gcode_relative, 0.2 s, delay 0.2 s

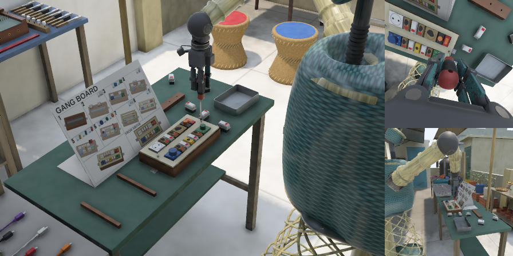R 586 -182 1017, 0 0 -100, -4 -100 0, 30. Base. Camera -111 1146 1905, 39 -71 -59, -88 -47 -2

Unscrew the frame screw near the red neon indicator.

G91 G1 X-0.4 Y0.3 Z0.0 A0.1 B-0.1 C3.5 S0.3
